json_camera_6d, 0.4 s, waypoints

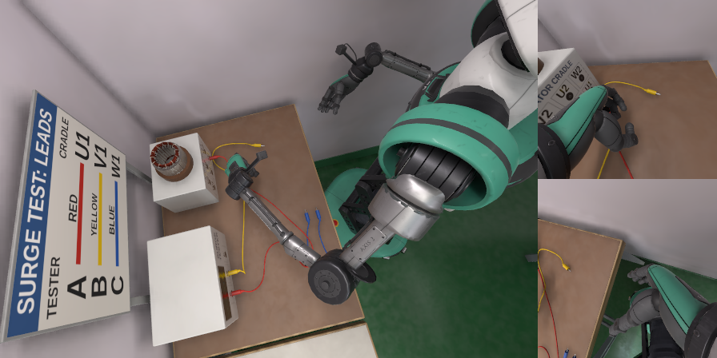R 216 -255 942, -37 90 24, -24 -34 91, 96, tips 15 -12 123, 21 106 124, 4 106 125, -13 107 122, -28 104 102. L -66 -44 917, 39 9 92, 66 66 -34, 15, tips 17 -26 106, 17 -68 108, 6 -44 74, -10 -41 66, -21 -39 60. Base. Camera 1751, -9 -35 -93
{"right": {"position": [0.216, -0.255, 0.942], "rotation": [-0.898, -0.278, -0.341, -0.239, -0.344, 0.908], "gripper": 0.096, "thumb": [0.015, -0.012, 0.123], "index": [0.021, 0.106, 0.124], "middle": [0.004, 0.106, 0.125], "ring": [-0.013, 0.107, 0.122], "little": [-0.028, 0.104, 0.102]}, "left": {"position": [-0.066, -0.044, 0.917], "rotation": [0.641, -0.742, -0.195, 0.664, 0.664, -0.345], "gripper": 0.015, "thumb": [0.017, -0.026, 0.106], "index": [0.017, -0.068, 0.108], "middle": [0.006, -0.044, 0.074], "ring": [-0.010, -0.041, 0.066], "little": [-0.021, -0.039, 0.060]}, "base": [0.000, 0.000, 0.000]}

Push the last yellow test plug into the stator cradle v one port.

{"right": {"position": [0.216, -0.255, 0.942], "rotation": [-0.898, -0.278, -0.342, -0.239, -0.343, 0.908], "gripper": 0.096, "thumb": [0.015, -0.012, 0.123], "index": [0.021, 0.106, 0.124], "middle": [0.004, 0.106, 0.125], "ring": [-0.013, 0.107, 0.122], "little": [-0.028, 0.104, 0.102]}, "left": {"position": [-0.064, -0.105, 0.972], "rotation": [0.850, -0.376, -0.369, 0.242, 0.901, -0.360], "gripper": 0.015, "thumb": [0.017, -0.026, 0.106], "index": [0.017, -0.068, 0.107], "middle": [0.006, -0.044, 0.073], "ring": [-0.010, -0.040, 0.065], "little": [-0.021, -0.039, 0.060]}, "base": [0.000, 0.000, 0.000]}
